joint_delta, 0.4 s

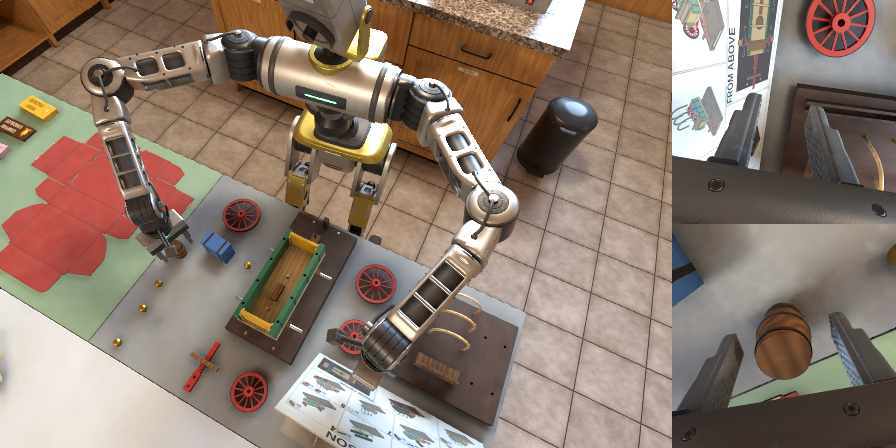R joints 94 54 -123 96 -91 60 -26, 439 -302 16, 0 0 -100, 92 -38 0, 70. L joints 98 38 -108 65 -78 81 -76, 559 284 144, -1 0 -100, -98 20 1, 36. Torso joints 383. Base. Camera 697 235 953, -45 -14 -88, -34 94 2

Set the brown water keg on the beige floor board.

R497499499499498497501460 L500500500499500500500500 B500500500
